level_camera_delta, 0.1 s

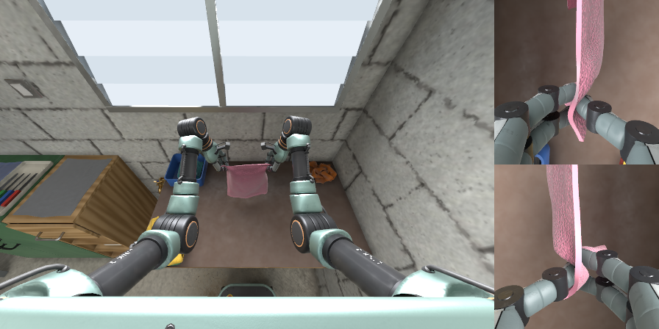R 97 561 452, -28 96 7, 1 -7 100, 0, tips 0 -3 141, 12 6 145, -12 4 143. L -100 561 452, 34 94 7, 1 7 -100, 0, tips 0 6 146, 12 -5 147, -12 -5 147. Base. Head 0 50. Camera 858, 0 77 64, 100 0 0

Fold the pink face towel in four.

R500500500500500500500t500521487i500480489m500483491 L500500500500500500501t500466477i500526485m500526484 B500500500 E500500
